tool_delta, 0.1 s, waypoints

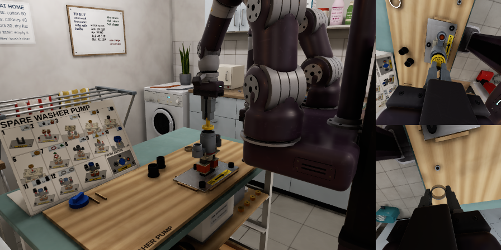R 258 382 1057, 0 100 -1, -78 1 63, 37. L 68 243 910, 0 100 0, 78 0 -63, 11. Base. Camera 482, 0 29 96, 100 1 0

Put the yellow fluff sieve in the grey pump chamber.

R500500500500500500487 L501500511501500500496 B500500500
